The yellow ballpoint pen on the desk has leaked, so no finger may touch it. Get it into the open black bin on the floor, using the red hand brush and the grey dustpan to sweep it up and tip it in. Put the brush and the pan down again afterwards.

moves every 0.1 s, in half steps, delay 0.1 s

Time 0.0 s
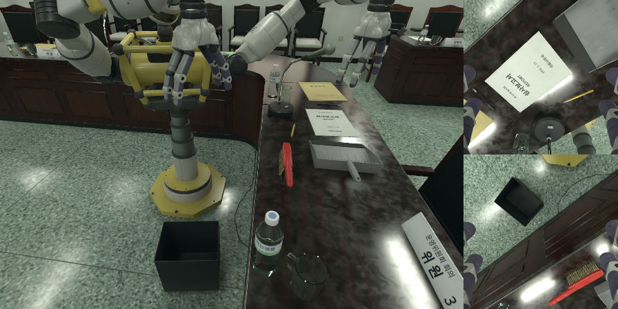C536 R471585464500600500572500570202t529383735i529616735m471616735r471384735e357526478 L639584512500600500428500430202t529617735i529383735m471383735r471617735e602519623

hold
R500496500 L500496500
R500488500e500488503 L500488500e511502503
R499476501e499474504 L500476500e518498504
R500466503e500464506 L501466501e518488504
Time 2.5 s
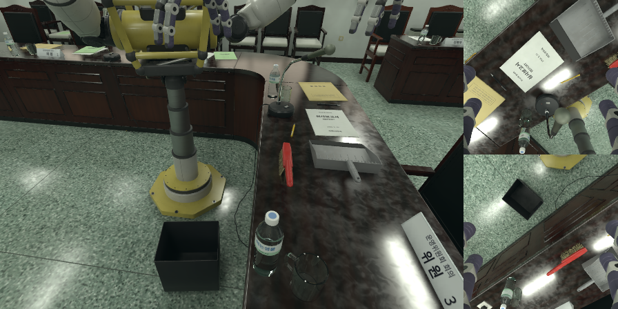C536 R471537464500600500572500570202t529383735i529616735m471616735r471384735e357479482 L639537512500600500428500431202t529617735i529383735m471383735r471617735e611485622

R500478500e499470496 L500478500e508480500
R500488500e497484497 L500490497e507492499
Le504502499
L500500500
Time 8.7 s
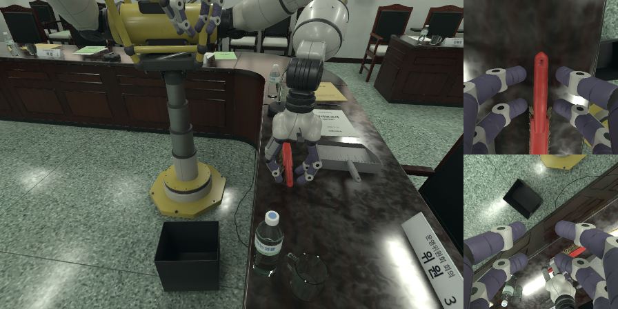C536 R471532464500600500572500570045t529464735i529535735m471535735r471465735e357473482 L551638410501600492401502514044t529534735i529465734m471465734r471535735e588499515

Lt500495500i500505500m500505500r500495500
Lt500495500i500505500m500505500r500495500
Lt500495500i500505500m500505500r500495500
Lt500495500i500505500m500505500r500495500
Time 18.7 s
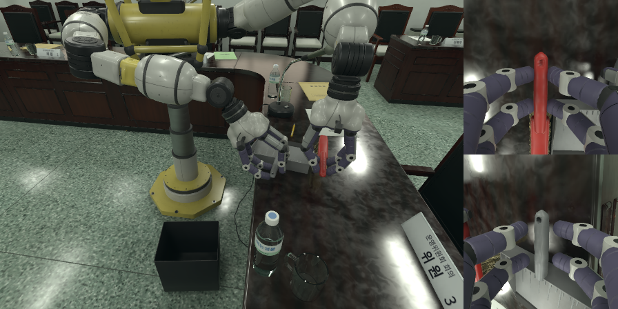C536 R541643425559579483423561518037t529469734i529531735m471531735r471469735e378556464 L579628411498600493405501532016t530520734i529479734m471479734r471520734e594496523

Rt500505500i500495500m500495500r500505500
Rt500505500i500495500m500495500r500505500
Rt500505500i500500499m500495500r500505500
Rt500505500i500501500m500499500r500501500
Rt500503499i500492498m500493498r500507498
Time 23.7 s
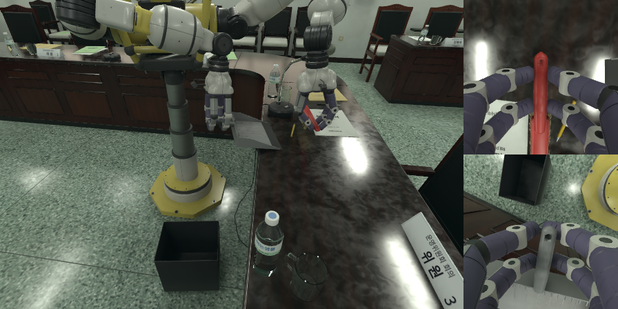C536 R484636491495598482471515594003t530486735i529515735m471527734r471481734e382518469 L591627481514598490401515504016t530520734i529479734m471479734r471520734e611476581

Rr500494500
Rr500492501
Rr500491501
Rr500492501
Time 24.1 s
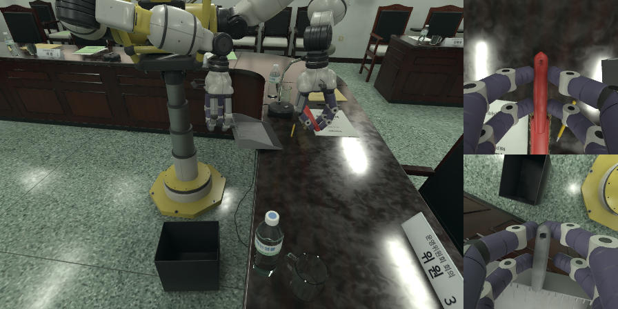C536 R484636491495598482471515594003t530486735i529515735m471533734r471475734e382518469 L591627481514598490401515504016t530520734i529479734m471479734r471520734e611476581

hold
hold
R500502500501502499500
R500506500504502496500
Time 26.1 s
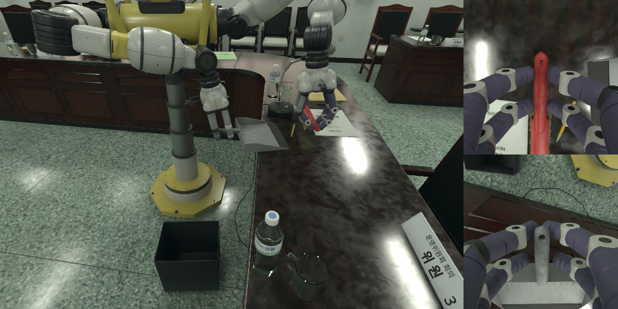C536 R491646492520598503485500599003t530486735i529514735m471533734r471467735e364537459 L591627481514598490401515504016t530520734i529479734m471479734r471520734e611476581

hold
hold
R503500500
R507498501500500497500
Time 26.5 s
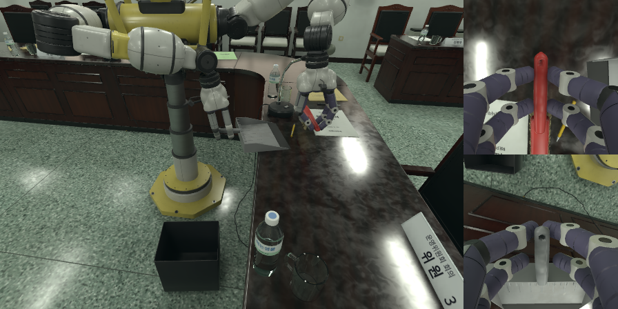C536 R491646492520598503485500599003t530486735i529514735m471533734r471467735e364537459 L591627481514598490401515504016t530520734i529479734m471479734r471520734e611476581

R510496504500500494500
R511496503500500494500
R511496503500500494500
R509498503501500496500
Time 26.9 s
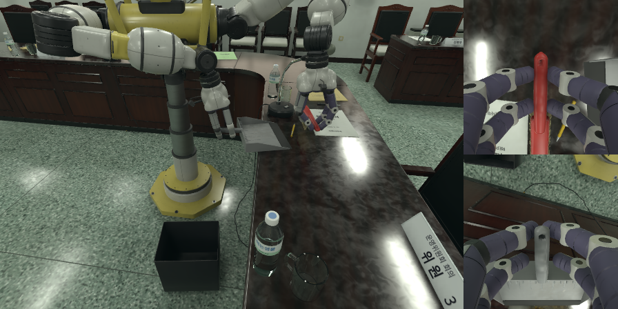C536 R494646492523597503485501599003t530486735i529514735m471533734r471467735e363537459 L591627481514598490401515504016t530520734i529479734m471479734r471520734e611476581

R504498501
hold
hold
hold
Rm500495501r500505501
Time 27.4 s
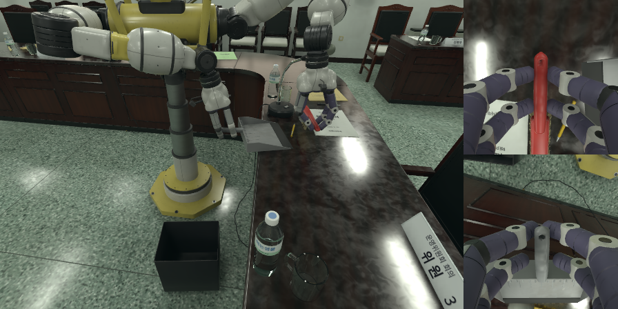C536 R495645493524597504485500599003t530486735i529514735m471533734r471467735e363538459 L591627481514598490401515504016t530520734i529479734m471479734r471520734e611476581

hold
Rm500495501r500505501
Rm500495501r500505501
Rm500495501r500505501
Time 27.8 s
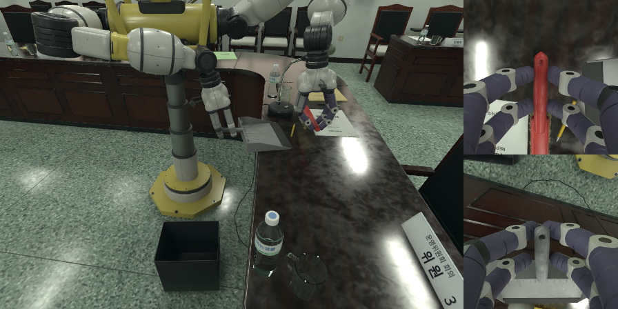C536 R495645493524597504485500599003t530486735i529514735m471528736r471472736e363538459 L591627481514598490401515504016t530520734i529479734m471479734r471520734e611476581

Rm500494501r500506501
hold
hold
hold
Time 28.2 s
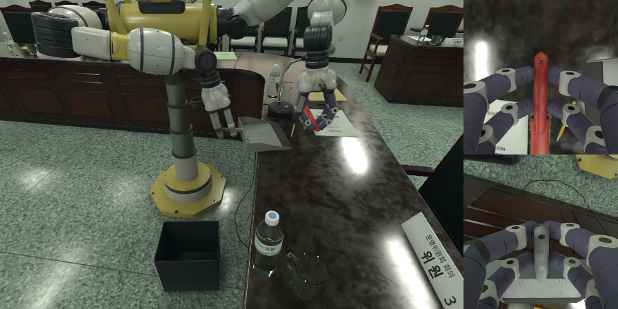C536 R495645493525597504484500599003t530485735i529514735m471523737r471478737e363538459 L591627481514598490401515504016t530520734i529479734m471479734r471520734e611476581

Rr500511497 L500506500
Rr500512496 L499516501
L497530503503498500500
Ri500498499m500496499r500508497 L497536503
L493534501501498499500
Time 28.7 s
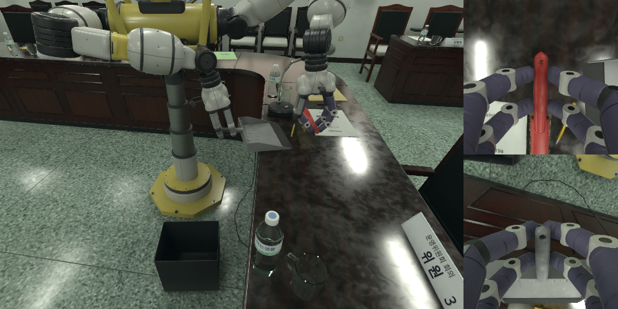C536 R495645493524597504485500599004t530486735i529515736m471525738r471481736e363538459 L591631482514599490401514503016t530520734i529479734m471479734r471520734e611478579

L486528503500498500500
L475518503
L465510502
L452502501
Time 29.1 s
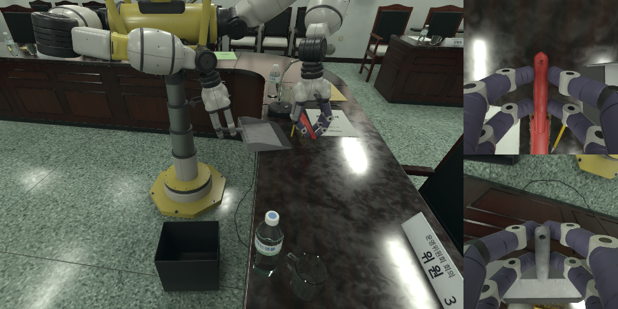C536 R495645493524597504485500599003t530486735i529515735m471524738r471481736e363538459 L589637482514598490401515502016t530520734i529479734m471479734r471520734e611479574

L449500498501498501500
L452500489501492501500
L456500479501486501500e474486452
L460498472501482501500e475490451
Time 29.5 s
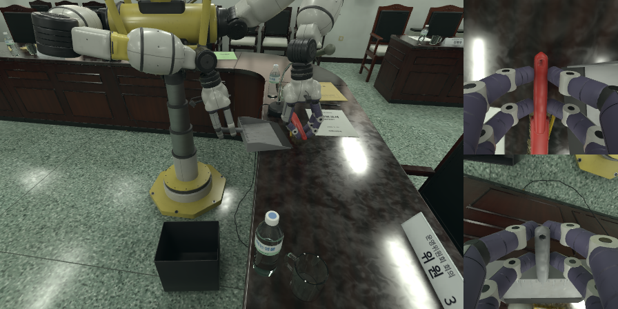C536 R495645493524597504485500599003t530486735i529515735m471525738r471481736e363538459 L578638481515598491401515499016t530520734i529479734m471479734r471520734e607477566

L464496471500480503500e494512463
L467494476499486501500e511526480
L467496485500494503500
L466494492i500528488m500525490
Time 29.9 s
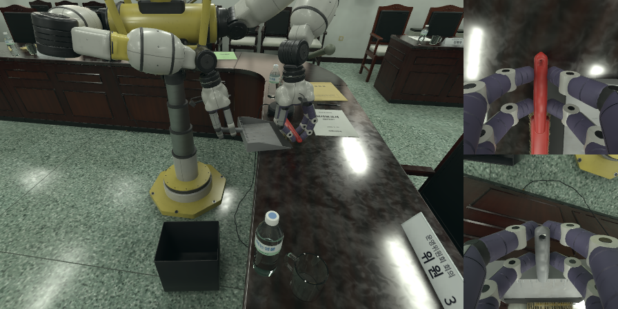C536 R495645493524597504485500599003t530486735i529514735m471525738r471481736e363538459 L570638476517598493402516487016t530520734i529479734m471479734r471520734e604478557

L463492495e503510491
L460494495e514524491
L460498495e504518482
L456500493e491504475
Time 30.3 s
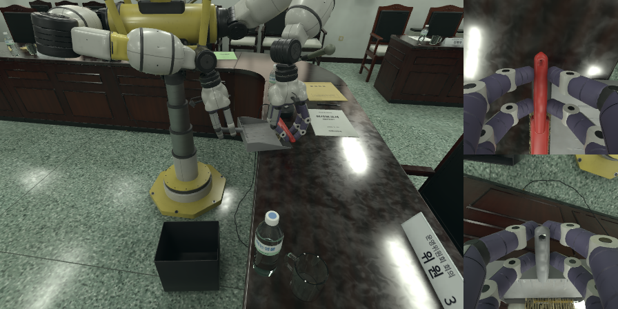C536 R495645493524597504485500599003t530486735i529514735m471525738r471481736e363538459 L562636474516598493402515486016t530520734i529479734m471479734r471520734e604480553

L455498495e497512477
L460496495e508524486
L469492495e507518493
L483478497e506502508
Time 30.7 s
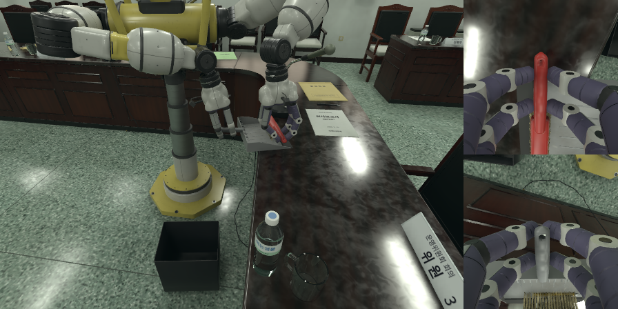C536 R495645493524597504485500599003t530486735i529514735m471525738r471481736e363538459 L553636473517598493402516486016t530520734i529479734m471479734r471520734e603482548

L500462500
L520452503
L530452504
L527460504
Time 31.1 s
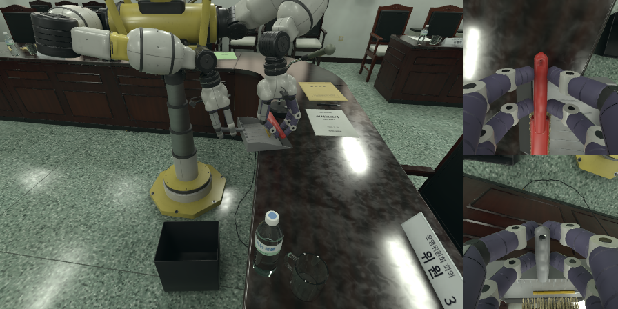C536 R495645493525597504485500599003t530486735i529514735m471525738r471481736e363538459 L552629473516598492402515486016t530520734i529479734m471479734r471520734e605481552

L517470503
L509486503
L503496500
hold
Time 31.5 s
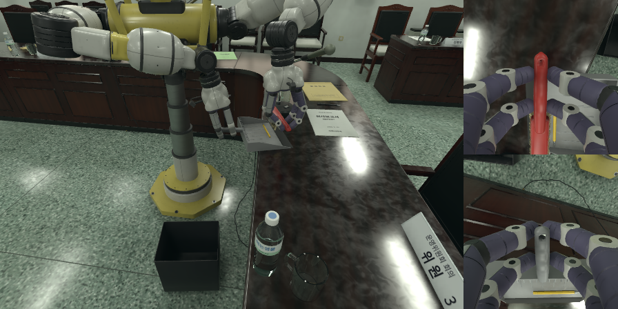C536 R495645493525597504485500599003t530486735i529514735m471525738r471481736e363538459 L556623473515599492402514486016t530520734i529479734m471479734r471520734e608481560

hold
Rt500493498i500505499
Rt500494498
Rt500492499i500505499
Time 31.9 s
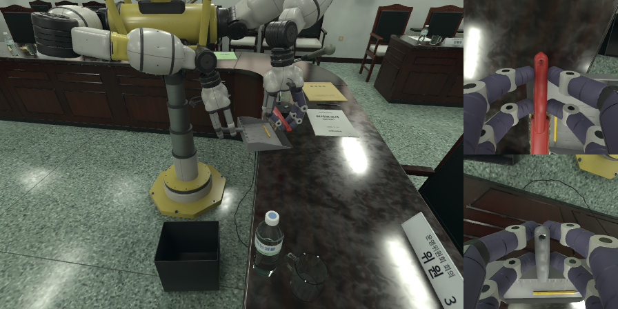C536 R495645493524597504485500599003t530485735i529514735m471525738r471481736e363538459 L556623473515599493402514486016t530520734i529479734m471479734r471520734e607481559

Rt500488501i500505499
Rt500488501i500506500
Rt500492501i500508501
Ri500509502
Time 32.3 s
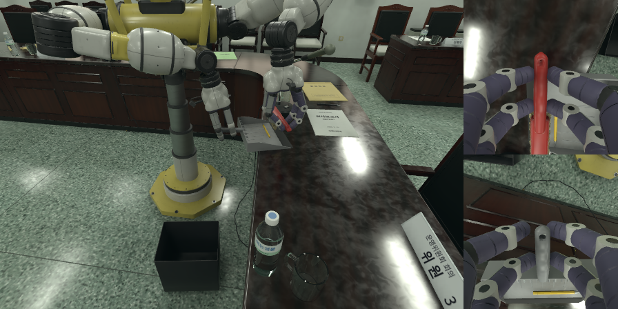C536 R495645493524597504485500599027t530470734i529522734m471525738r471481736e363538459 L556623473516599493402514486016t530520734i529479734m471479734r471520734e607481559

hold
hold
R497500500499500501500
R493498499499500504500
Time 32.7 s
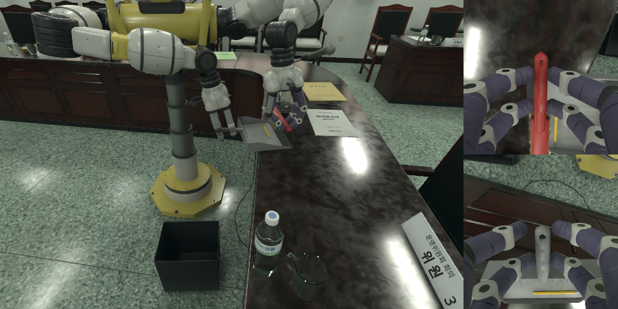C536 R495645493524597504485500599038t530467734i529530735m471525738r471481736e363538459 L556623473516599493402514486016t530520734i529479734m471479734r471520734e607481559

R490498499499502510500
R486498497497502514500
R483500497496500518500
R479500496496500521500
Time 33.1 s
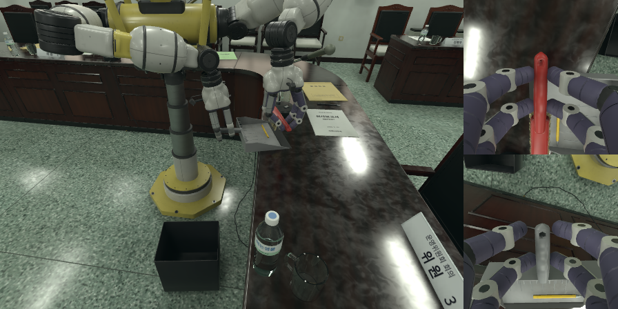C536 R493645492519598503485500599038t530467734i529531735m471525738r471481736e366536460 L556623473516598493402515486016t530520734i529479734m471479734r471520734e607481559

R480500497496500521500
R480500497496500521500
R480500497496500521500
R482502496496500521500
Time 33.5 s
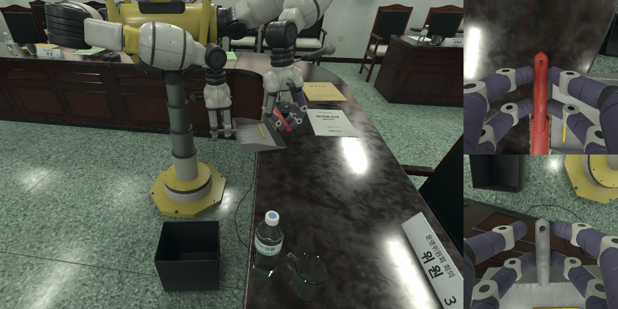C536 R487645491503600500485500599038t530467734i529531735m471525738r471482736e374532463 L556623473516598493402515486016t530520734i529479734m471479734r471520734e607481559

R483502497497500520500
R486502497496500516500
R490502499496498513500
R493502499497500509500
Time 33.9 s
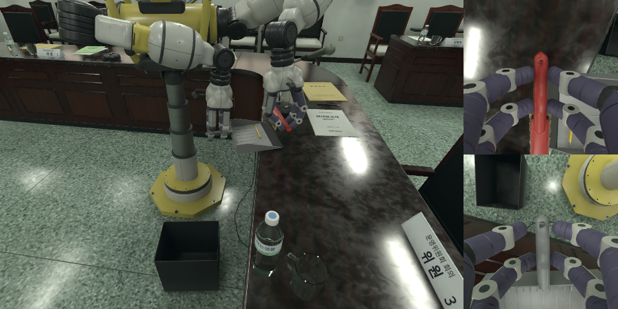C536 R483646491489599498485500599038t530467734i529531735m471525738r471482736e381531466 L556623473516598493402515486016t530520734i529479734m471479734r471520734e607481559

R497500500499500504500
hold
hold
R500500500
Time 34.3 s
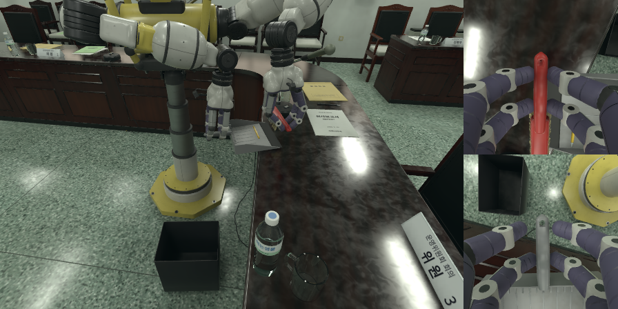C536 R482646490485599497485501599038t530467734i529531735m471525738r471482736e384530467 L556623473516599493402514486016t530520734i529479734m471479734r471520734e607481559

Rt500508501i500494500
Rt500509501i500492499
Rt500510500i500491499
Rt500512498i500491498
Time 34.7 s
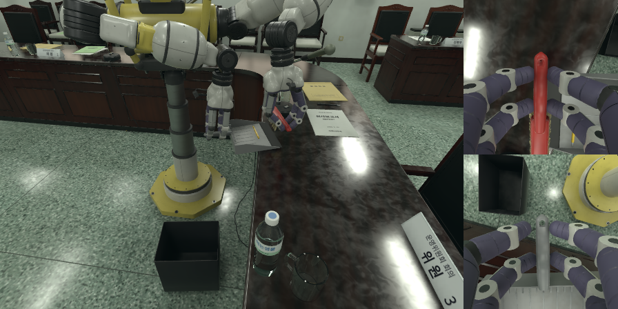C536 R482646490485599497485501599025t530475735i529525735m471525738r471482736e384530467 L556623473516599493402514486016t530520734i529479734m471479734r471520734e607481559

Rt500513497i500490497
Rt500513497
Rt500514496
hold
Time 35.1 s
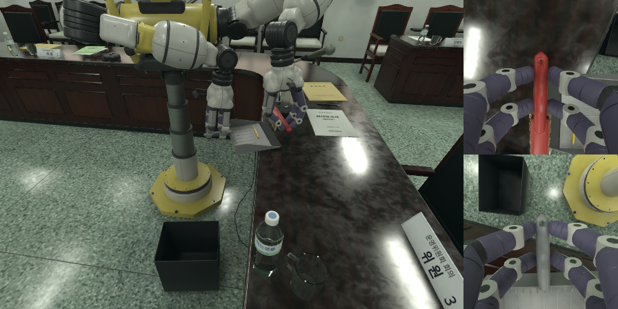C536 R482646490485599497485501599017t530483735i529525735m471526738r471482736e384530467 L556623473516599493402514486016t530520734i529479734m471479734r471520734e607481559

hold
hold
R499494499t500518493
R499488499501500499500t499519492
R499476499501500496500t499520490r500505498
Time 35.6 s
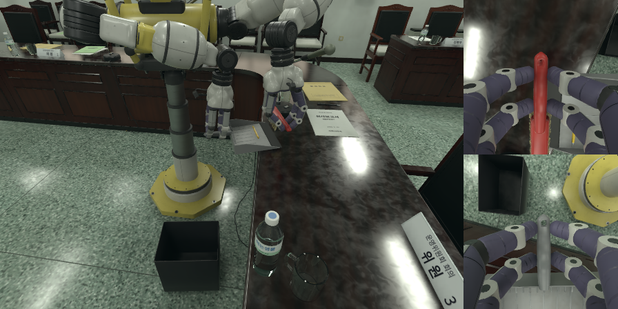C536 R482646490485599497485501599016t530485735i529527736m471527738r471483736e383530467 L556623473516599493402514486016t530520734i529479734m471479734r471520734e607481559

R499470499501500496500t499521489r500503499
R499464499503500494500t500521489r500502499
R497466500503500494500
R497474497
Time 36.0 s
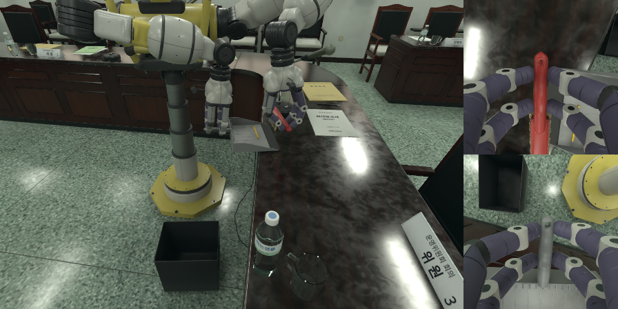C536 R482640490488599499484500599015t529491732i529532737m471528739r471484735e380527466 L556623473515599493402514486016t530520734i529479734m471479734r471520734e607481559

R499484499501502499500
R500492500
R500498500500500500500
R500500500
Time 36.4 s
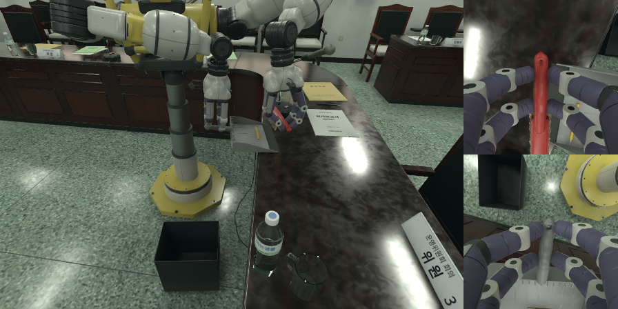C536 R481636490490600500484499599014t530493731i529533738m471528739r471484735e377526465 L556623473516599493402514486016t530520734i529479734m471479734r471520734e607481559

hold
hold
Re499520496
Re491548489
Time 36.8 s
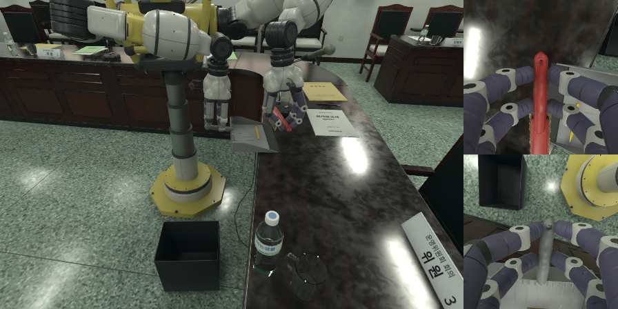C536 R481636490490600500484499599014t530494731i529533738m471528739r471484735e377526465 L556623473516599493402514486016t530520734i529479734m471479734r471520734e607481559

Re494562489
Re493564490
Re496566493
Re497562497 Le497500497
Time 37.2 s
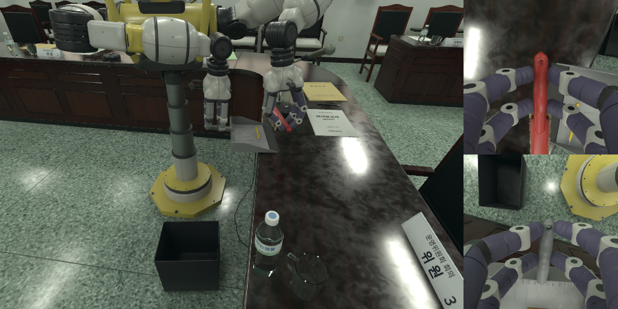C536 R481636490491600500484499599014t530494731i529533738m471528739r471484735e375538463 L556623473515599493402514486016t530520734i529479734m471479734r471520734e607481559

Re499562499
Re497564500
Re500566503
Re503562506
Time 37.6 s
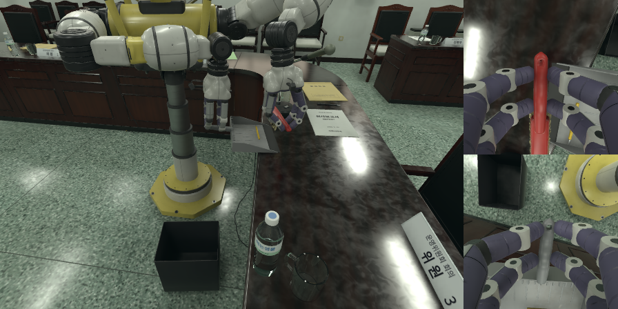C536 R481636490491600500484498599014t530494731i529533738m471528739r471484735e374551462 L556623473515599493402514486016t530520734i529479734m471479734r471520734e607481559

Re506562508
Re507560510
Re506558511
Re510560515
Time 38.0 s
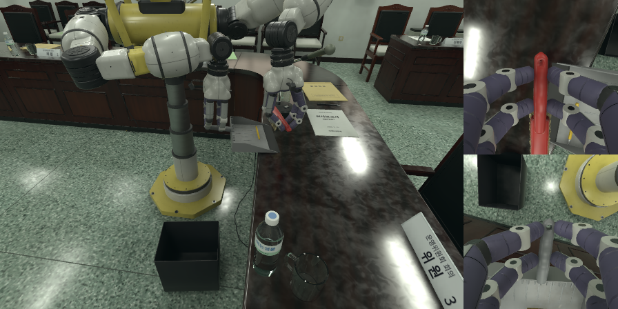C536 R481636490491600500484498599014t530494731i529533738m471528739r471484735e375565464 L556623473516599493402514486016t530520734i529479734m471479734r471520734e607481559

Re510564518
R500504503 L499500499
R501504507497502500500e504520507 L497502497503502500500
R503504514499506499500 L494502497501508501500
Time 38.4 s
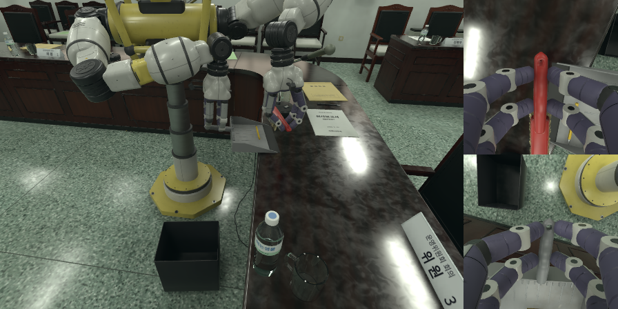C536 R481636490491600500484498599014t530494731i529533738m471528739r471484735e376577467 L556623473515599493402514486016t530520734i529479734m471479734r471520734e607481559

R504508521500510497500 L491504494503512503500
R507510527500514497500 L489506492503516506500
R510512532501516496500 L484508487503520506500
R515510539501520496500t500499501 L481510487501522507500
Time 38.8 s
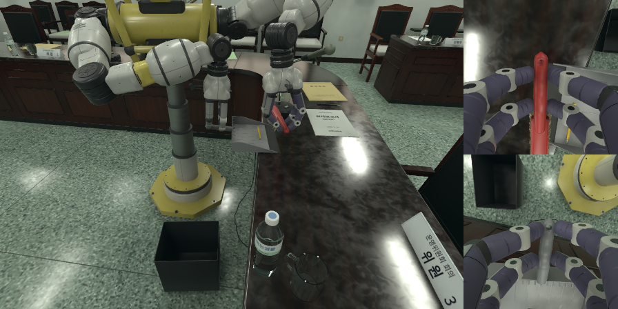C536 R482637494493600501491499600014t530494731i529533738m471528739r471484735e376581468 L554624472513599492401513495016t530520734i529479734m471479734r471520734e608482558

R518508545500522497500t499499502 L479510485503526508500
R522506549501522499500t499500502 L479512485503528508500
R526502551501522499500t499504501i500486496r500506498 L477512483503528508500
R527500546501522499500t499508498i500489496 L477514486503526508500
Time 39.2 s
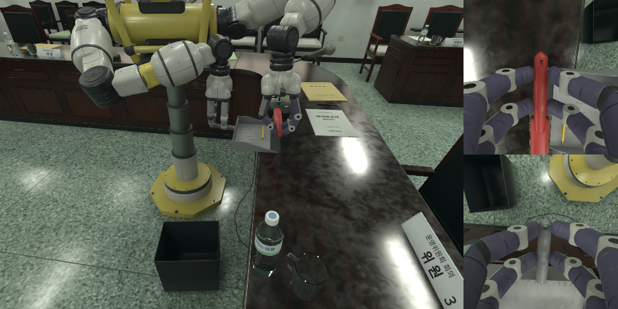C536 R485639502495600501505499600014t529489734i529529737m471526738r471482736e380584471 L550626469507599492401508511016t530520734i529479734m471479734r471520734e609486556

R529500542501520499500t500513495i500492497r500508497 L480510486501524507500
R524502535500518500500t501506496i500495498r500501499 L484508487501522507500
R522500529500514500500t501500498 L486508489500518506500
R516500521501510499500t500497500r500498501e517520517 L490506493501512504500
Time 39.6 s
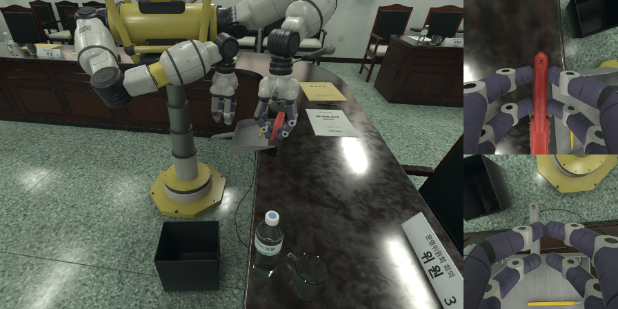C536 R492640513496600502523499597000t529496732i529519733m471521737r471488733e387586475 L545629465500600493406502533016t530520734i529479734m471479734r471520734e610490553

R510500513501506499500t500498500e510526515 L494502494500506503500
Re506520511
R501500501
hold
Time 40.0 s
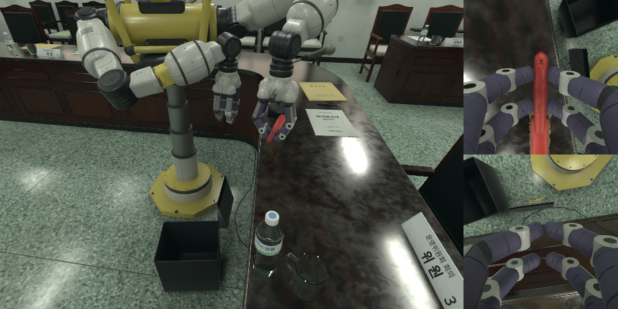C536 R494640516496600503528498596000t529493732i529516733m471521737r471486734e391590478 L543630464497600492408500538016t530520734i529479734m471479734r471520734e611492552

L500498500501500499500
hold
hold
hold
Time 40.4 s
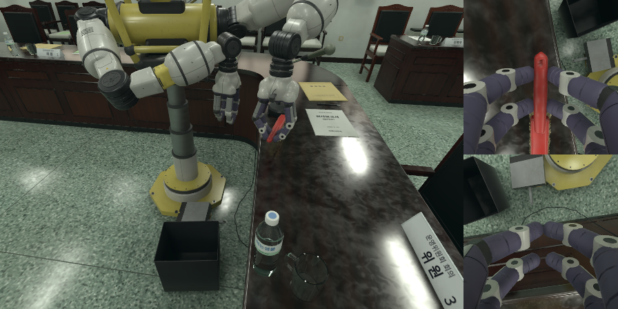C536 R495640516496600503528498596000t529492732i529516732m471521737r471486734e390590478 L543630464497600492408500538016t530520734i529479734m471479734r471520734e611491552

hold
hold
R493508499t500484502i500511502m500506498r500487500e490496493
R484516493501500499500t500476502i500520502m500515498r500478500e476490482
R472530489500500497500t500476502e454478467
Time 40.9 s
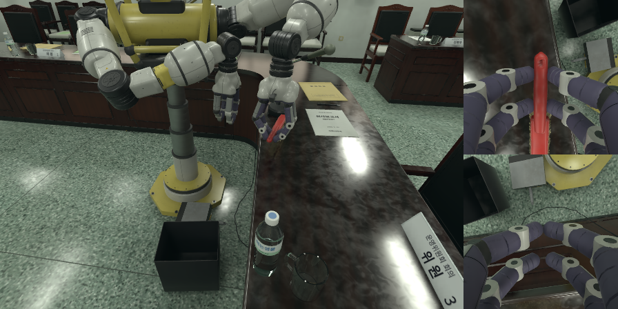C536 R494640516496600503528498596004t529488733i529518733m471521736r471484734e390590478 L543630464497600492408500538016t530520734i529479734m471479734r471520734e611491552

R462544485501500496500e436462454
R446558478503498494500i500503500e419458449 L500496500
R433572471503498494500e408488457 L500492500
R433578474504498493500e405530474 L499482499
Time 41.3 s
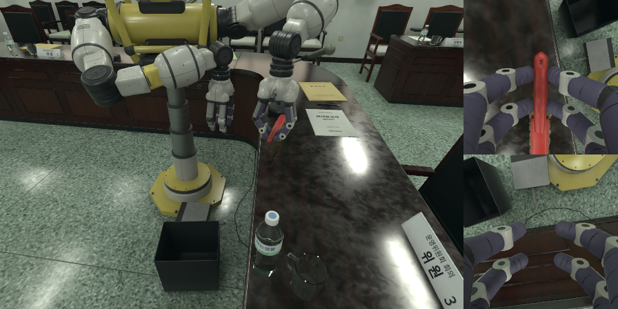C536 R486650513499600502527499596045t529465735i529536735m471535735r471465734e378582469 L543630464497600492408500538016t530520734i529479734m471479734r471520734e611491553

R437586475506498491500e402552486 L499468501
R450592477504498493500e416552494 L499452501
R466596481504498493500 L497442503503496497500
R484600487503498491500 L493438504504490499500
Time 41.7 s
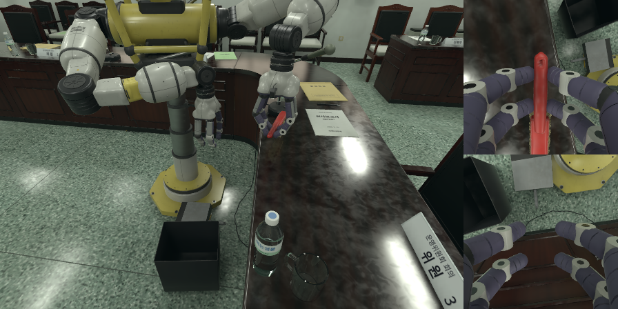C536 R474668507505600504526495597046t529464735i529536734m471535735r471464734e358590465 L543624464497600492408500538016t530520734i529479734m471479734r471520734e611490556

R497604489501498490500 L487442507504484499500
R507606493501498490500 L483452512504476499500
R511610494500500489500 L480462514504470499500
R513608493498500487500 L476472516503466500500
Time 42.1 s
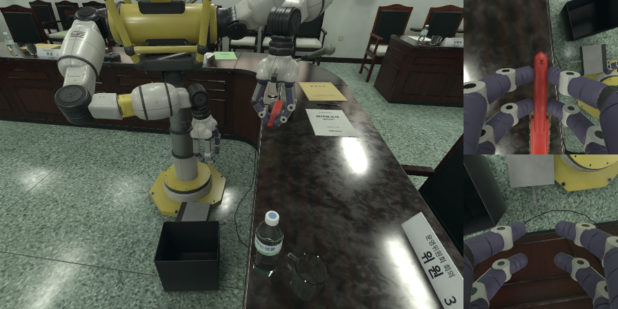C536 R472688505510599506523492597046t529464735i529536734m471535735r471464734e350603469 L541613466498600492404501529016t530520734i529479734m471479734r471520734e609484560

R511608491498498487500e478552526 L473476519503464500500e483472500
R513612493498498487500e479550527 L473476519503464500500
R514608491500498486500 L473476516503464500500
R513606493500498486500 L472476517503464500500
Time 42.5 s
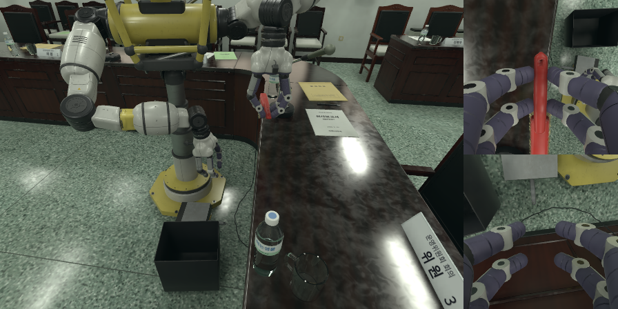C536 R476715503517598508521489597046t529464735i529536734m471535735r471464734e346614474 L536606470501600491400501500016t530520734i529479734m471479734r471520734e605477560

R513602493498500487500 L473476519503462500500
R510588496497500489500 L476478519503464500500
R507568496498500490500e490530521 L475478517504464501500e491486497
R506546494499500493500 L472476517504464501500e503502494
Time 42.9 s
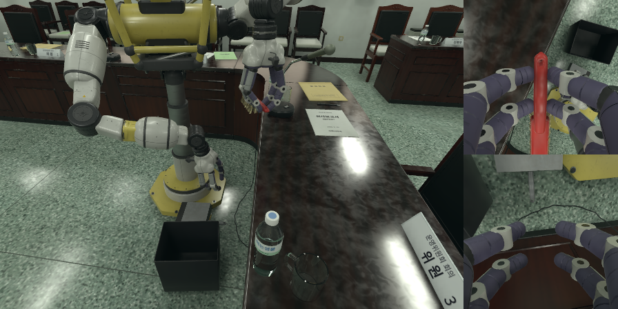C536 R478737502524597509518486597046t529464735i529536734m471535735r471464734e345625482 L530601474503600492404501471016t530520734i529479734m471479734r471520734e599468561

R507528496497500494500 L475478517504464501500e499496496
R503514500 L475478517503464500500e503502494
L472476517503464500500e503502494
L475478517504462501500e497496494
